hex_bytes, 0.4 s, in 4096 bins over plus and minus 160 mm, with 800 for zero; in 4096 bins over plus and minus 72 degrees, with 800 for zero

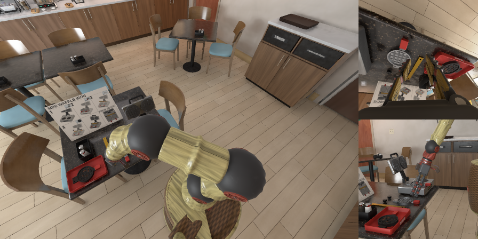R -412 871 307, -36 91 20, -52 -1 -86, 45. Camera 1732, 0 81 59, 100 0 0

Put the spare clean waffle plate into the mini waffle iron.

9856A57A78ED7FFA14A7F
